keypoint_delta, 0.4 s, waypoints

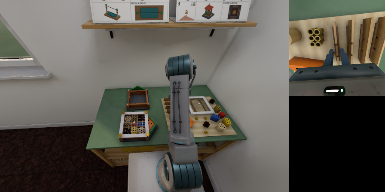R 284 702 529, 0 100 1, -5 -1 100, 20. Base. Camera 772, 0 72 70, 100 0 0

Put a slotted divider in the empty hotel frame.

R500522500500501501500501501 B500500500
